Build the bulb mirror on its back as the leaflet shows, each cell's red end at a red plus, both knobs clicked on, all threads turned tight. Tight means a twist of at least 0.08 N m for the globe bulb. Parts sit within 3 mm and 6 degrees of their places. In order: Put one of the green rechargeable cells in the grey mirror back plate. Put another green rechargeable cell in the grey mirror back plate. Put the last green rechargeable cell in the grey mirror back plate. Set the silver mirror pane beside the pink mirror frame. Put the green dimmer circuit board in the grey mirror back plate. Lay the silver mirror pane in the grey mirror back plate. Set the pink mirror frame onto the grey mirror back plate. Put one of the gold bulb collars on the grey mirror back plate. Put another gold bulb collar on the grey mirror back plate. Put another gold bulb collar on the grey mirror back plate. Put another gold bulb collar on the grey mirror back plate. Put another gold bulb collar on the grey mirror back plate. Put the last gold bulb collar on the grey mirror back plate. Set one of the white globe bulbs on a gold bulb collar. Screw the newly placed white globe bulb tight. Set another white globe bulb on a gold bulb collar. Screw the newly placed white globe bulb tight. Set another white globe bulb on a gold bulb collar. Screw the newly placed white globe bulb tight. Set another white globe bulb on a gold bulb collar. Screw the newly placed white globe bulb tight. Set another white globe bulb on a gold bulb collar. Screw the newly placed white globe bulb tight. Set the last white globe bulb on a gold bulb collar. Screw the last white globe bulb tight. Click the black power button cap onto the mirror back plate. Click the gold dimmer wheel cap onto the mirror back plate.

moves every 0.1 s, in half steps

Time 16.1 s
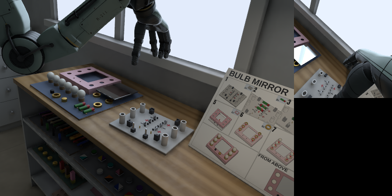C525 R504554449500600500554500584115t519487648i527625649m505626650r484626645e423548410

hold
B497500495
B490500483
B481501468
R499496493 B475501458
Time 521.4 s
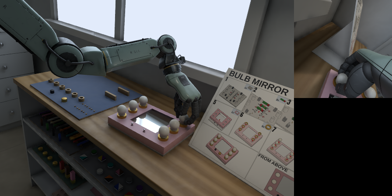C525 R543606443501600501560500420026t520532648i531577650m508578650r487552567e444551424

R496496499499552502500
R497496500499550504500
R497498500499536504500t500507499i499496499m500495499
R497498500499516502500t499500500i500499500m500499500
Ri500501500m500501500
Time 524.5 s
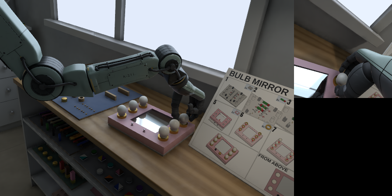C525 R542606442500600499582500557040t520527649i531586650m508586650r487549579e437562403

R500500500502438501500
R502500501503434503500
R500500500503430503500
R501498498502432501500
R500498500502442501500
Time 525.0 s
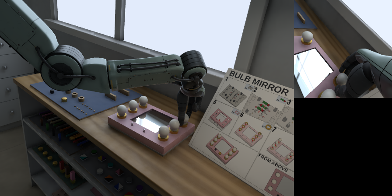C525 R542606442501600500532500595040t520527649i531586650m508586650r487549579e452551401

R500498500500452503500
R500498500500458503500
R500498500502458501500
R500498500502468501500
R500498500
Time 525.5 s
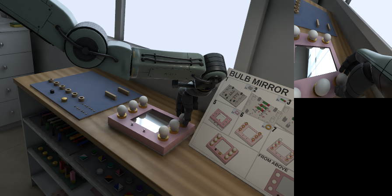C525 R542606442500600501492499600040t520527649i531586650m508586650r487549579e466536402

hold
Ri500499500m500499500
Rt500504500i500496500m500495500
Rt500505500i500495500m500494500
Ri500495500m500494500
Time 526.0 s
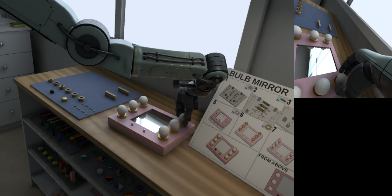C525 R542606442500600500491499600034t520529649i531582650m508582650r487549579e466535402

Rt500504500i500495500m500494500
Rt500499500i500495500m500494500
Ri500495500m500499499
Rt500501500i500499500m500498499
Rt500508498i500498499m500496498r500500499
Rt501514497i499496498m499493498r500500496
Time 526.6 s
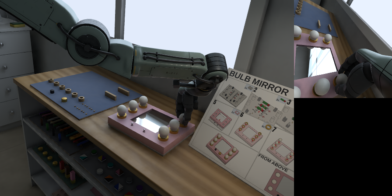C525 R542606443500600500491500600028t520531649i531577650m509578650r487549579e466535402

Rt501512498
R500498500500512500500r500500496
R500498500500530500500m500494498r500500497
R500498500500540500500t500510498r500500497
R500498500500542500500r500501497
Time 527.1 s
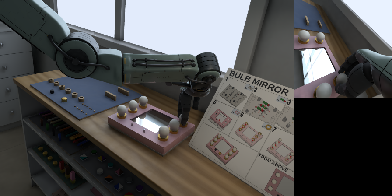C525 R542606442499600500515500599027t520532649i531577650m508578650r487549573e459544401

R499498502498548499500t500513497i499494499m500492497r500501497
R500498500498558499500t500514496r500501497
R498498499500566500500r500501497
R498498499500566500500i499494498
R500498500500564500500i499493498r500501498
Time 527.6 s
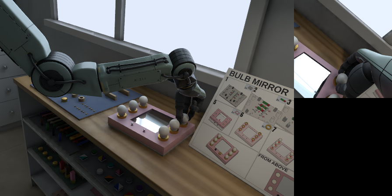C525 R542606443499600500567500574026t518532648i530577650m508578650r487550568e444558401

R500498500498564499500
R498498499498564499500t503511498i499496499r500501499
R498498499498564499500t504510498m500493498
R498498499498564499500t505511498i499495499m499492497
R498498499499562502500t505512497i499494498m499490496
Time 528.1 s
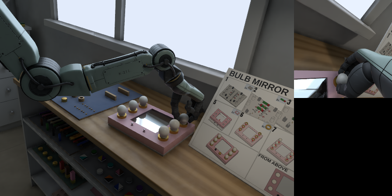C525 R542606443500600501598500522026t517533648i531577650m508579651r487552567e433564406

R500498497499562502500t505513497
R500498497497564500500t506513497
R498496499497564500500
R497496500498566499500i498493498m500491497
R499496502498564499500
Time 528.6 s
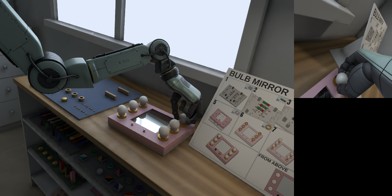C525 R542606442500600501592500462025t516533648i531577650m508577650r487552567e434562414

R499496502499542502500
R499496502499516502500t508513497
hold
Rt510513497
Rt508510498i499493498m499494498
Rt503504499i499498499m500498499
Rt499500500i500501500m501500500
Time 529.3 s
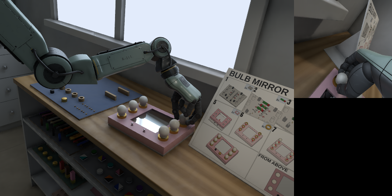C525 R542606442500600500587500451026t516533648i531578650m508578650r487552567e437560417

Rt500499500m500501500
R499496502t500499500
Rt500499500i500501500m500500499
Rt500497500i500502500m500502500
Rt501494500i499506500m500507499r500499503
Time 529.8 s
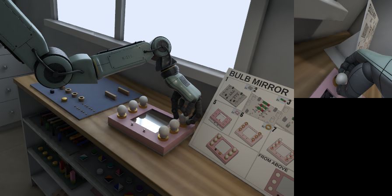C525 R542606443500600500587500451032t515530648i531581650m509581650r487552567e437559417

Rt503495500i499506500m500508499r500497507
Rt503498500m500505499r500497508
R500498500t503503501i500497500m500498500r500498509
R500484500t502506501i500494500
R498466499t501505500m500496500
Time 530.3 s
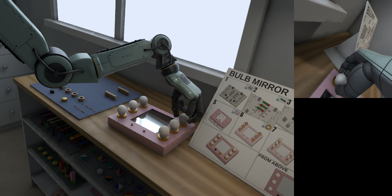C525 R542603443500600500587500450034t519530649i531581650m508584650r487548579e437559417

R493450502500496500500t500504500i500497500m500495500
R482440506500492500500t500503499i500498500m500498500
R458440517500488500500t500501500i500499500
R435446527500484500500m499500500
R418458534499482502500m500498500
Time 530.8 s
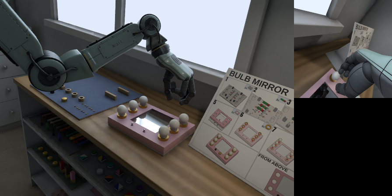C525 R531587447501600500592499460028t519533649i530579650m508581650r487548579e432562417

R410468538499480502500
R407478538499480502500
R407484538499480502500
R406488540500480503500
R403492540500480503500
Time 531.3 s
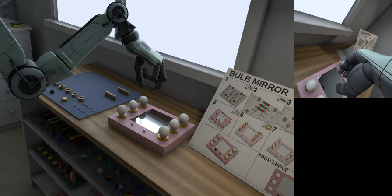C525 R505582458501600500598499478028t519533649i530579650m508579650r487548579e417569416

R403494540499478502500
R403498540499480502500
R403502540500480503500
R405504538502480501500
R405506538502480501500
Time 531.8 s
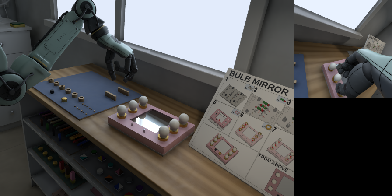C525 R478581469503600500600497497028t519533649i530579650m508579650r487548579e402574412

R403508540500480503500
R405510541499478502500
R405512541499478502500
R405516538500480503500
R406518540502480501500
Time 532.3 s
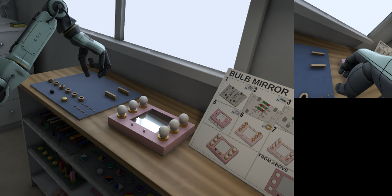C525 R452584480503600500598497517028t519533649i530579650m508579650r487548579e392577407

R406522540502480501500
R406524540502480501500
R407526538500480503500
R407530538500480503500
R409534537502478501500
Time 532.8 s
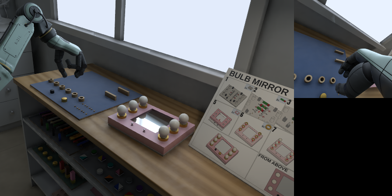C525 R426591490503600501593497536028t519533649i530579650m508579650r487548579e386578402

R410538538502478501500
R415540535500480503500
R422542532500482503500
R435542527502484501500
R450536521502486501500
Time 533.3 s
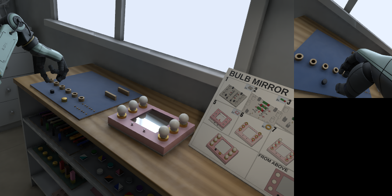C525 R405602499504600501586496551028t519533649i530579650m508579650r487548579e383578399

R470522512
hold
R499502502
hold
hold
hold
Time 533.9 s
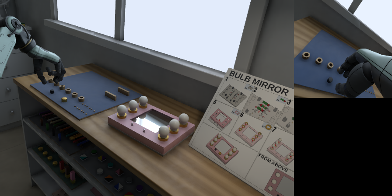C525 R403604500503600502585497553028t519533649i530579650m508579650r487548579e383578399

R496514515
R491532527
R492544522
R497548513
R499540504
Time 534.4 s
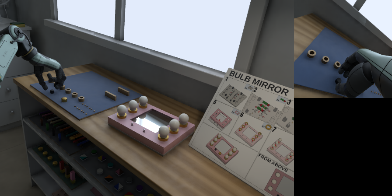C525 R401614505503600501585497553028t519533649i530579650m508579650r487548579e383578401

R500528500
R500514497
hold
hold
Rt500502500i500498500m500499500
Rt500505500i500494500m500495500
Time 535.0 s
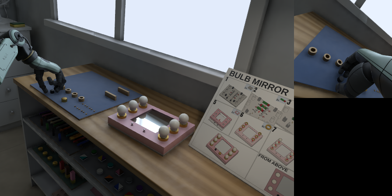C525 R401616504503600502585497553026t519534649i530578650m508579650r487548579e383578400

Rt500505500
Rt500505500i500494500m500495500
Rt500504500i500494500m500495500
Rt500504500i500494500m500495500
Rt500504500i500494500m500495500
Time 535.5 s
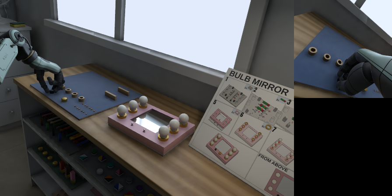C525 R401616504503600502585497553011t520540649i531569651m508571650r487548579e383578400

Rt500501500i500498500m500499500
Rt500506498i499497498m500498499
Rt501511496i499495497m499496497r500500497
Rt501515495i499493497m499494497r500500496
hold
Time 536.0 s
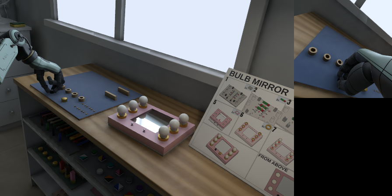C525 R401616504503600502585497553008t520542648i531568650m508570649r487548576e383578400

Rr500500496
Rm500494497
Rr500500497
R502498501r500501497
R502484501
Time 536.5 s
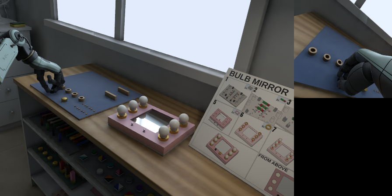C525 R402616505503600502585497553008t519542648i531567650m508570649r487549571e383578400

R501468498r500501497
R509452492500498500500
R524444483r500501498
R545444467500498500500
R563448454500496500500
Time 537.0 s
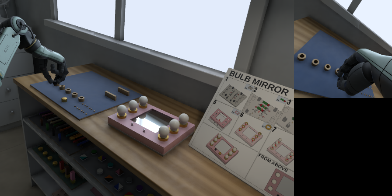C525 R409602499502600502584497554008t519542648i531567650m508570649r487550568e383578399

R574456447r500502499
R579464440498498499500
R583470439498496499500
R586478438
R583484439498498499500
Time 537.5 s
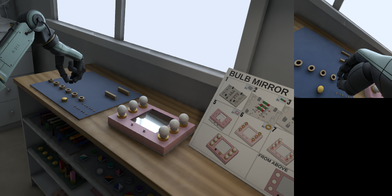C525 R432593482502600502582498557008t519542648i531567650m508570649r487552567e383578390

R579486440500496497500
R577490444
R575494445498498499500
R575496445
R575498445498498499500
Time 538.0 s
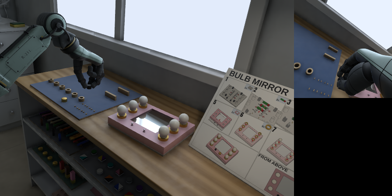C525 R453591466502600502580497560008t519542648i531567650m508570649r487552567e381578388

R577500444
R579502440501498498500
R583504439501496498500
R586508438498496499500
R586512438
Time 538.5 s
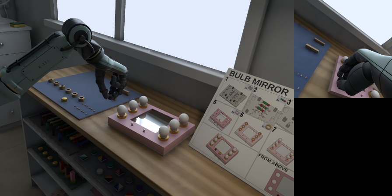C525 R476592449501600503578497563008t519542648i531567650m508570649r487552567e386578393

R583518439498498499500
R579524440
R569530450498498499500
R551536462498498499500
R529540480
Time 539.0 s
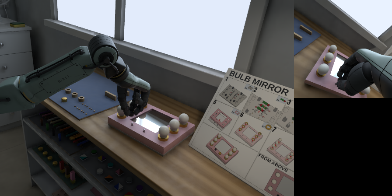C525 R495601435501600502576498564008t519542648i531567650m508570649r487552567e397577394

R509540492
R501524498500500497500
hold
hold
R499500502
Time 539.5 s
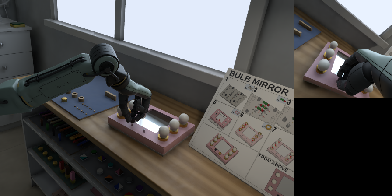C525 R496605435502600502576497565008t519542648i531567650m508570649r487552567e395577394

R497504503
R498510506
R499512504
R499512502
R500510500
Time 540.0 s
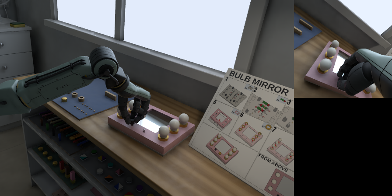C525 R495608436502600502576497564008t519542648i531567650m508571649r487552567e394578394

R500508500
hold
hold
hold
R499504502t503519493i497490496m500490496
R499506502t503523492i497488496m499489496
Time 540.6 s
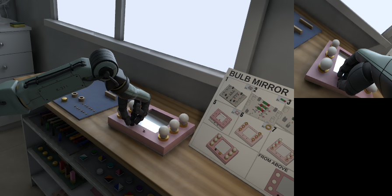C525 R495609436502600502576497564007t520543648i530567649m508570649r487552567e394578394

R500508500m499488495
R500510500
R498512499
R498514499
R500514500
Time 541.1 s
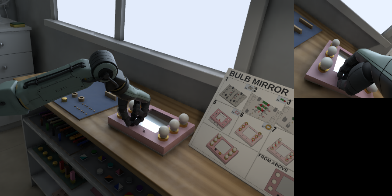C525 R496609436503600503576496564006t520543648i530566650m508570649r487552567e394578394

hold
hold
hold
R497506500
R497500500
R499496502
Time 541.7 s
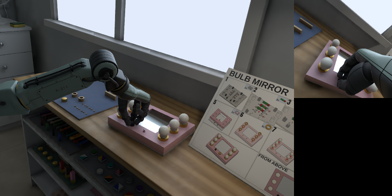C525 R495609436502600502576497564006t520543648i530566650m508570649r487552567e394578394

R499492502
hold
hold
Rt502517494i498492497m500491496
Rt501506498i499497499m500497499
Rt500499500i500501500m500501500
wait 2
R500496500t500499500i500501500m500500499
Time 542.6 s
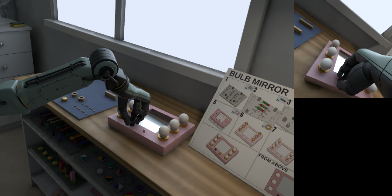C525 R495608436502600502576497564010t519541648i531568650m508572650r487552567e394578394

Rt500497500i500503500m500502500
Rt500493500i500509500m500507500r500498503
Rt500492500i500510500m500509500r500497507
Rt500495500i500508500m500505500r500497508
Rr500499507
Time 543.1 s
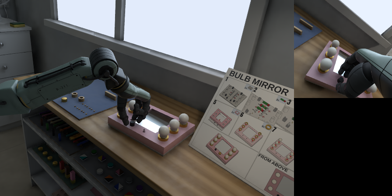C525 R495608436502600502576497565027t519533648i531578650m508581650r487549574e394578394

Rr500500505
R500498500t500498501i500502500m500501500r500500504
R500482500t500497501i500503500m500502500
R496464502
R481456511500502500500
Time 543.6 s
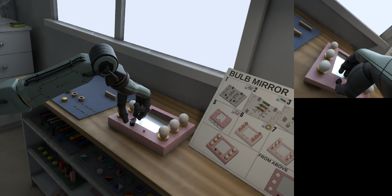C525 R495604436502600502576497564032t519531649i531582650m508582650r487549580e395577394

R464454522500506500500
R444458534499508502500
R428466545499510502500
R419478550500510500500
R416486553500508500500
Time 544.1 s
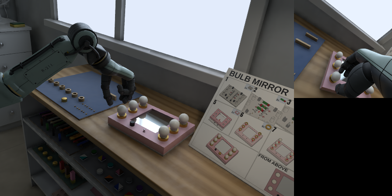C525 R478594446503600502581497558033t519530649i531582650m508582650r487549580e386578393

R416492553502508501500
R419496553502510501500
R421500550500510500500
R423504548502508501500
R427508546500506503500
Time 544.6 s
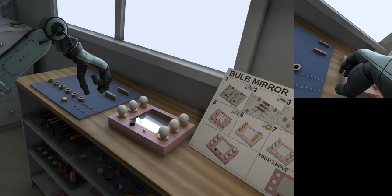C525 R456593461504600502587496550033t519530649i531582650m508582650r487549580e378578386

R428510545500508503500
R428514545502508501500
R428516545502508501500
R428520545500508503500
R429526546500508503500
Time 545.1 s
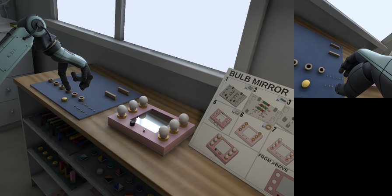C525 R435597473504600501590496542033t519530649i531582650m508582650r487549580e380578383

R431530544500508503500
R440530539499506502500
R452528531500504500500
R472518516
R492506504500500503500
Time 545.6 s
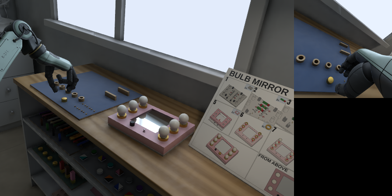C525 R421604482505600501593495537033t519530649i531582650m508582650r487549580e383578386

hold
hold
R499516514
R499532527
R500542523
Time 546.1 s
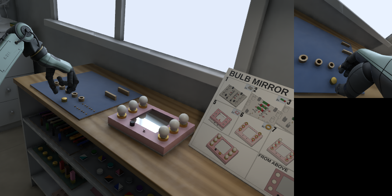C525 R421608485503600501593497537033t519530649i531582650m508582650r487549580e383578388

R500546513
R500540503
R500526497
R498514499
hold
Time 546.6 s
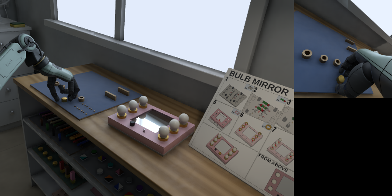C525 R420617487503600501593497537033t519530649i531582650m508582650r487549580e383578387

hold
Rt501504500i500498500m500498500
Rt501507500i500495500m500495500
Rt501508500i500495500
Rt500507500i500494500m500495500
Rt500506500i500494500m500495500
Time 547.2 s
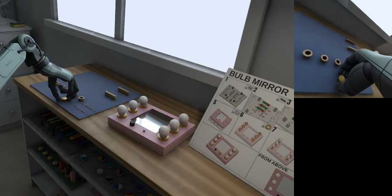C525 R420617487503600501593497537021t520537649i531577650m508577650r487549580e383578387

Rt500507499i500494500m500495500
Rt500502499i500494500m500500499
Rt500507498i500498499m500497499r500500499
Rt501513496i499496498m500495498r500500497
Rm500494498r500500496
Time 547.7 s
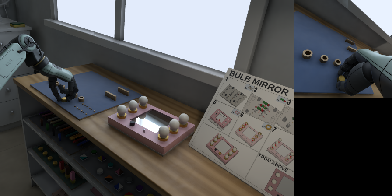C525 R420617487503600501593497537016t519539649i531573650m508575650r487549579e383578387

hold
Rt501511497r500500497
Ri499495498r500500497
Rr500500497
Rr500501497
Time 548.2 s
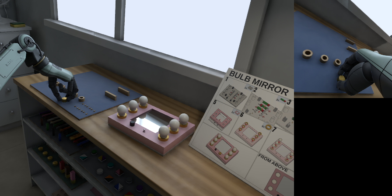C525 R420617487503600501593497537015t519540649i531573650m508575650r487549573e383578387

R502498501r500501497
R502484501
R503468497r500501497
R513456490500498500500
R528450481500494500500
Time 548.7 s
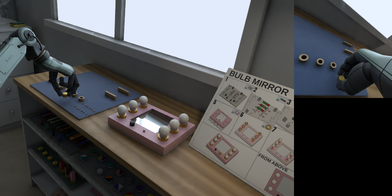C525 R423609485503600501592497539015t519540649i531573650m508575650r487550569e383578388

R546450468500490500500r500501498
R562456455500488500500t502512497
R570466451500488500500t502514496i499494498m500493497
R570474451500488500500t502515495
R570480451498490499500i499493498
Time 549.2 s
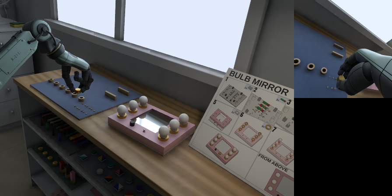C525 R441599473502600502587497549015t520541649i531573650m508575650r487551567e380578384

R569484453500490497500m500492497
R567486452500490497500t501514496
R569488450498490499500
R569492453500490500500
R570494451501490498500
